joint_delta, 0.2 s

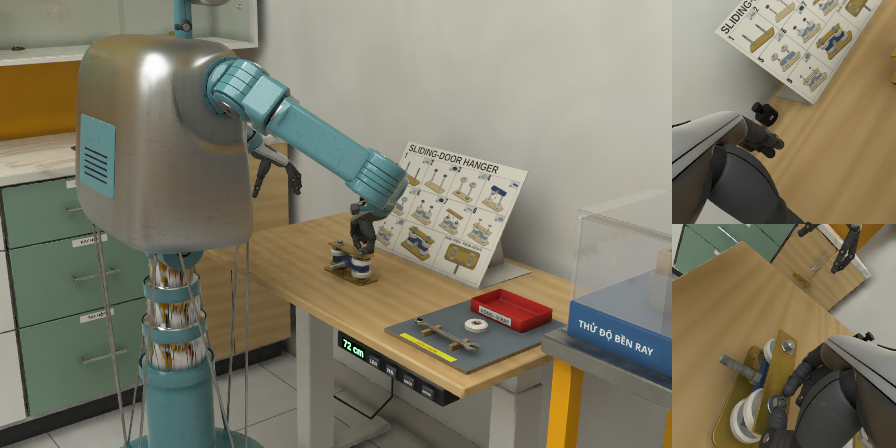R joints 50 48 -72 97 80 -45 -38, 425 -160 69, -1 -1 -100, 25 97 -2, 8, tips 18 30 106, 18 63 108, 6 43 74. L joints 12 37 -23 127 27 -76 19, 417 199 143, 0 0 -100, -93 36 0, 96, tips 15 12 123, 21 -106 124, 4 -106 125. Torso joints 323. Base. Camera -779 -1623 749, 58 76 -31, 79 -61 0

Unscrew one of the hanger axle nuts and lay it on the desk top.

R364503624599202492873500t500500500i500500500m500500500 L501500500502500498501500 T499 B500500500
